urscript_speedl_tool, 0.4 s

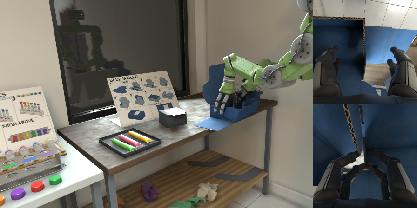R 500 353 1435, -39 80 45, -76 0 -64, 17, tips 18 -16 146, 18 16 147, -18 6 144, -18 -4 144. L 354 352 1233, -10 99 10, -71 0 -70, 124, tips 18 70 147, 18 -70 147, -18 -72 147, -18 69 148. Base. Camera 426, -2 24 97, 100 7 0

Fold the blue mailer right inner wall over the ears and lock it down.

speedl(in_tool([0.000, 0.000, 0.000, 0.00, 0.00, 0.00]), a=5) # right
rq_move(222) # right
set_thumb([0.000, 0.000, 0.000]) # right
set_index([0.000, 0.000, 0.000]) # right
set_middle([0.000, -0.021, -0.011]) # right
set_ring([0.000, 0.001, -0.003]) # right
speedl(in_tool([0.000, 0.000, 0.000, 0.00, 0.00, 0.00]), a=5) # left
rq_move(166) # left
set_thumb([0.000, -0.104, 0.005]) # left
set_index([0.000, 0.059, 0.006]) # left
set_middle([0.000, 0.056, 0.008]) # left
set_ring([0.000, -0.052, 0.006]) # left
set_base([0.000, 0.000, 0.000])
